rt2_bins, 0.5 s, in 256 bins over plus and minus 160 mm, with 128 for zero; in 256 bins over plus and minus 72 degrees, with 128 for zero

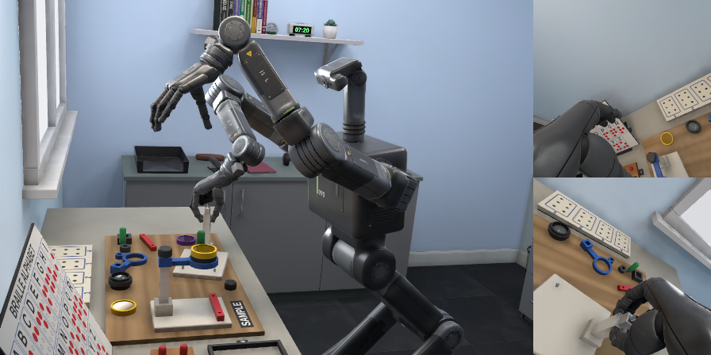R 436 -77 133, -1 -2 -100, 89 -45 0, 15, tips 15 30 124, 24 60 125, 7 60 125, -10 43 56, -22 41 51. L 595 179 443, 0 0 -100, -100 0 0, 96, tips 15 12 123, 21 -106 124, 4 -106 125, -13 -107 122, -28 -104 102. Base. Camera 973 1408 669, -42 -87 -25, -91 41 7

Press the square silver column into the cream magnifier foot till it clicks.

0 128 127 117 128 128 128 254 130 135 123 127 123 126 128 124 126 128 128 127 128 128 127 127 128 128 128 128 128 0 128 128 128 128 128 128 128 128 128 128 128 128 128 128 128 128 128 128
